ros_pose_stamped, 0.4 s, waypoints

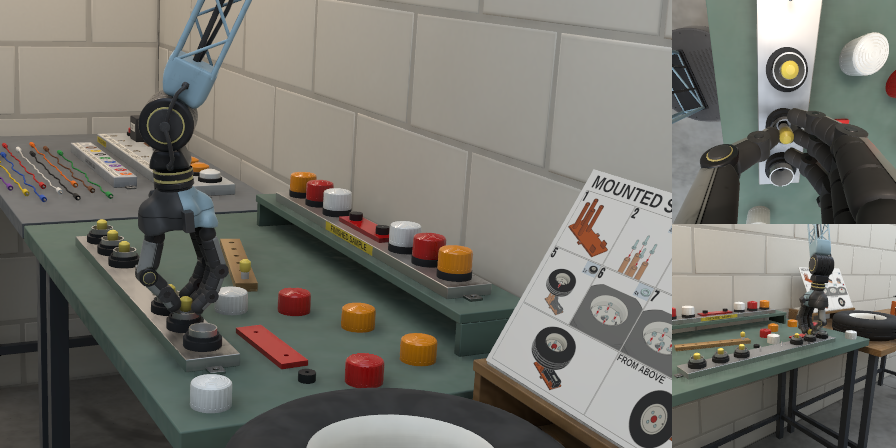R 419 -139 920, 10 -1 -99, 96 -26 10, 15, tips 0 -17 175, 30 13 176, 0 21 179, -30 12 176. Camera -478 -1518 1448, 64 73 -24, 76 -65 5
pose: {position: {x: 0.4185, y: -0.1393, z: 0.9202}, orientation: {x: 0.791, y: 0.609, z: 0.036, w: 0.036}}
gripper: {position: 0.0149}
thumb: {thumb_x: 0.0000, thumb_y: -0.0171, thumb_z: 0.1751}
index: {index_x: 0.0303, index_y: 0.0126, index_z: 0.1763}
middle: {middle_x: 0.0000, middle_y: 0.0211, middle_z: 0.1786}
ring: {ring_x: -0.0303, ring_y: 0.0123, ring_z: 0.1762}

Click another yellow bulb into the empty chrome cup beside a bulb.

pose: {position: {x: 0.4189, y: -0.1394, z: 0.9199}, orientation: {x: 0.791, y: 0.609, z: 0.036, w: 0.036}}
gripper: {position: 0.0002}
thumb: {thumb_x: 0.0000, thumb_y: -0.0121, thumb_z: 0.1741}
index: {index_x: 0.0303, index_y: 0.0139, index_z: 0.1763}
middle: {middle_x: 0.0000, middle_y: 0.0111, middle_z: 0.1755}
ring: {ring_x: -0.0303, ring_y: 0.0134, ring_z: 0.1763}
